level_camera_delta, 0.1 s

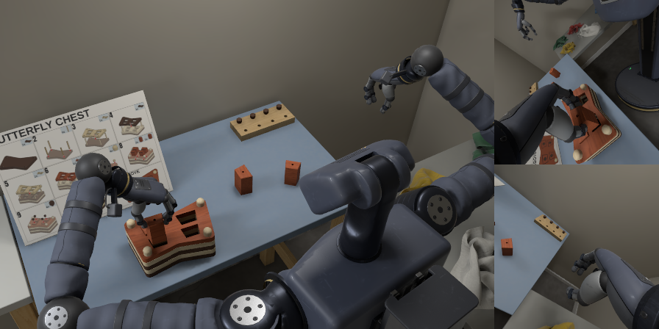R 359 895 1133, 0 100 0, -50 0 87, 32, tips 15 23 124, 23 70 126, 6 71 125, -10 40 66, -22 39 60. L -209 983 798, 0 100 1, -93 0 -37, 35, tips 15 -20 124, 23 -69 126, 6 -71 126, -10 -42 56, -22 -42 51. Base. Camera 1147, 1 71 71, 100 -1 0

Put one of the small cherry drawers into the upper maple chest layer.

R500500500i500501500r500500500l500500499 L500506501500500500485t501487498i499506499m500508498r500500500l500500500 B500500500
